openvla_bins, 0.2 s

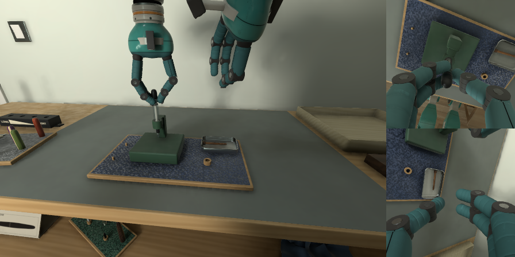R 58 -107 327, -13 51 85, -16 -86 49, 14, tips 0 -17 146, 12 15 147, -12 15 146. L -87 -74 391, 0 91 43, 98 -8 18, 1, tips 0 9 145, 12 -8 146, -12 -10 146. Base. Head 8 25. Camera 1058, 0 -91 -42

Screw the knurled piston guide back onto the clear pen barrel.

128 128 128 128 128 128 30 128 128 128 128 128 128 128 128 128 128 129 127 128 210 166 0 128 128 128 128 128 128 128 128 128 128 128 128 128 128
